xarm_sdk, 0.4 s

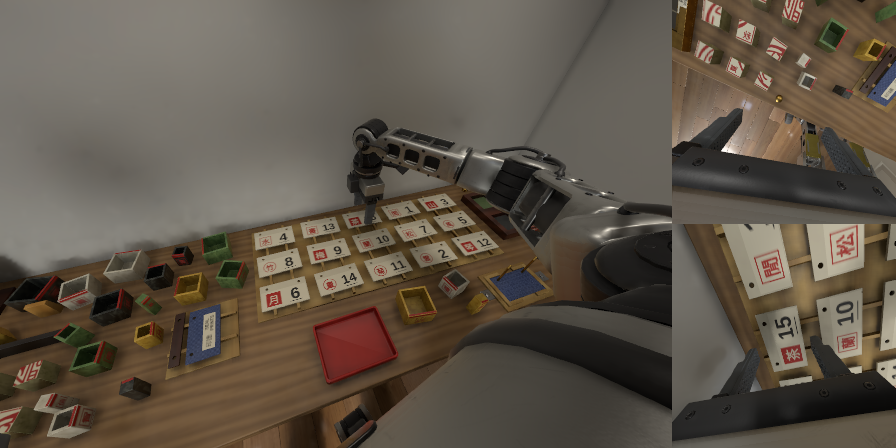R 493 -359 47, 0 0 -100, -97 26 0, 71. L 299 312 154, 0 0 -100, 0 -100 0, 110. Base. Head -31 45. Camera 109 -42 486, 61 -36 -71, -52 -86 0
right.set_servo_cartesian([493.1, -359.4, 47.3, -179.9, 0.0, -105.2])
right.set_gripper_position(549)
left.set_servo_cartesian([299.4, 312.2, 153.9, 180.0, 0.0, 0.1])
left.set_gripper_position(850)
base.move(0.0, 0.0, 0.0)
head.move(-31.1, 45.1)

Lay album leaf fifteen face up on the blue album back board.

right.set_servo_cartesian([493.6, -357.9, 25.0, -180.0, 0.0, -105.1])
left.set_servo_cartesian([299.6, 312.1, 153.8, 180.0, 0.0, 0.0])
base.move(-0.1, 0.0, 0.0)
